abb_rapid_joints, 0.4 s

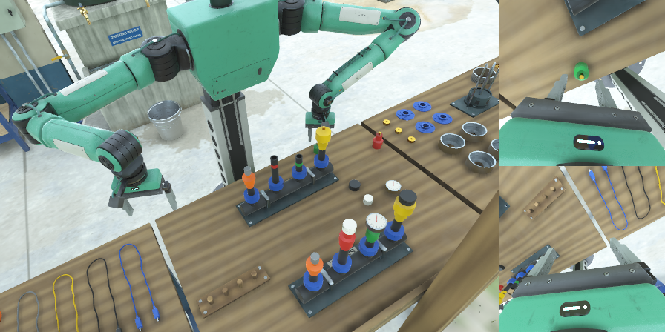R joints 77 79 -70 111 -90 97 -124, 490 -462 322, 1 1 -100, -41 -91 -1, 108. L joints 79 54 -126 137 50 -66 57, 307 228 73, 0 -1 -100, -59 -80 1, 56. Torso joints 777. Base. Camera 1093 -414 983, -64 26 -72, 48 87 -11
T_ROB_R: MoveAbsJ [77.3,79.1,-70.2,111.4,-89.5,97.0,-123.6], vmax, fine, tool0;
T_ROB_R: g_MoveTo 108.1;
T_ROB_L: MoveAbsJ [79.0,54.5,-125.6,137.3,50.3,-66.3,56.9], vmax, fine, tool0;
T_ROB_L: g_MoveTo 56.3;
Set_torso [776.7];
Set_base [0.0,0.0,0.0];

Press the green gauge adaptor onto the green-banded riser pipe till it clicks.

T_ROB_R: MoveAbsJ [79.5,79.3,-72.8,111.4,-89.3,96.5,-123.6], vmax, fine, tool0;
T_ROB_L: MoveAbsJ [72.0,53.1,-123.4,132.2,46.4,-64.8,56.0], vmax, fine, tool0;
Set_base [0.1,0.0,0.0];
